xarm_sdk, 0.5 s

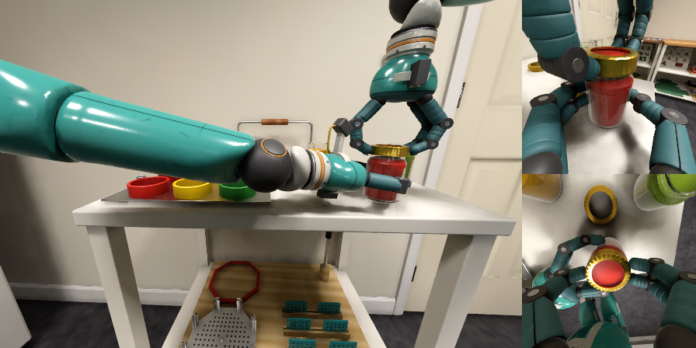R 402 -342 886, 1 1 -100, -46 -89 -1, 53, tips 0 -37 134, 12 33 132, -12 33 131. L 402 -338 841, 2 -99 -16, -100 -2 -1, 51, tips 0 33 145, 12 -35 147, -12 -34 147. Base. Camera 180 -30 926, 92 -31 -25, -32 -95 0
right.set_servo_cartesian([401.8, -342.4, 885.8, -179.3, -0.1, -27.1])
right.set_gripper_position(355)
right.move_thumb(0.0, -37.1, 133.9)
right.move_index(11.5, 32.7, 131.9)
right.move_middle(-11.5, 32.7, 131.1)
left.set_servo_cartesian([401.9, -338.1, 841.5, -175.9, -80.7, -92.9])
left.set_gripper_position(342)
left.move_thumb(0.0, 33.3, 144.5)
left.move_index(11.5, -34.6, 146.6)
left.move_middle(-11.5, -34.5, 146.6)
base.move(0.0, 0.0, 0.0)

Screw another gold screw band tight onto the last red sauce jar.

right.set_servo_cartesian([402.1, -342.2, 891.6, -179.7, 0.0, 26.5])
right.set_gripper_position(439)
right.move_thumb(0.0, -41.5, 141.9)
right.move_index(11.5, 40.2, 143.0)
right.move_middle(-11.5, 40.5, 142.3)
left.set_servo_cartesian([402.1, -337.7, 841.4, -176.2, -80.8, -92.5])
left.set_gripper_position(240)
left.move_thumb(0.0, -6.8, 126.5)
left.move_index(11.5, 0.9, 134.7)
left.move_middle(-11.5, 1.4, 134.6)
base.move(0.2, 0.0, 0.0)
